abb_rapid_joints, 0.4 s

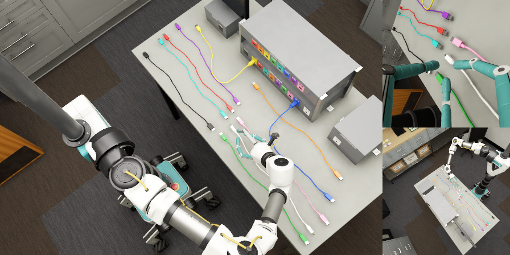R joints 86 77 -123 101 -27 46 -109, 441 -207 64, 6 81 -59, -5 -58 -81, 27, tips 0 -20 200, 17 10 199, -17 10 199. Torso joints 396. Base. Camera 144 -611 1428, 11 38 -92, 79 -60 -15
MoveAbsJ [85.5,77.4,-123.1,101.1,-27.2,45.6,-109.4], vmax, fine, tool0;
g_MoveTo 26.7;
Set_thumb [0.0,-19.9,199.5];
Set_index [17.0,10.0,199.3];
Set_middle [-16.9,10.1,199.5];
Set_torso [396.1];
Set_base [0.0,0.0,0.0];

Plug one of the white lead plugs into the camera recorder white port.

MoveAbsJ [82.6,74.4,-122.8,101.7,-25.7,41.4,-110.7], vmax, fine, tool0;
g_MoveTo 26.9;
Set_thumb [0.0,-19.6,199.6];
Set_index [16.8,9.9,199.2];
Set_middle [-16.7,10.1,199.4];
Set_base [0.0,-0.1,0.0];
